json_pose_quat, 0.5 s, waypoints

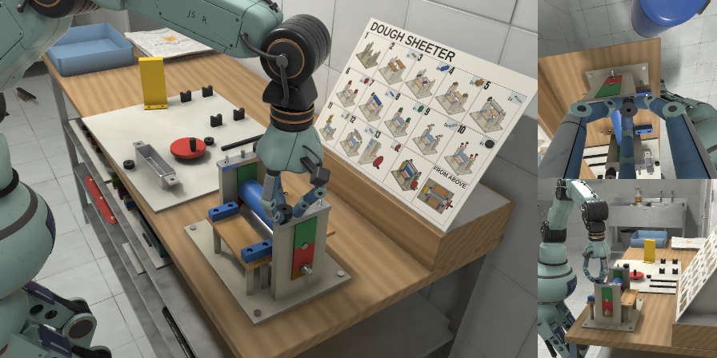R 364 -496 204, 0 1 -100, -78 63 1, 20, tips 0 -16 146, 16 9 146, -16 9 146. Base. Camera 13 -978 660, 46 69 -56, 84 -54 2
{"arm": {"position": [0.364, -0.496, 0.204], "rotation": [0.000, 0.432, -0.902, -0.004], "gripper": 0.020, "thumb": [0.000, -0.016, 0.146], "index": [0.016, 0.009, 0.146], "middle": [-0.016, 0.009, 0.146]}, "base": [0.000, 0.000, 0.000]}

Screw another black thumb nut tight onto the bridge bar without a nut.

{"arm": {"position": [0.363, -0.496, 0.204], "rotation": [0.003, 0.410, -0.912, -0.007], "gripper": 0.007, "thumb": [0.000, -0.017, 0.146], "index": [0.017, 0.009, 0.146], "middle": [-0.017, 0.009, 0.146]}}
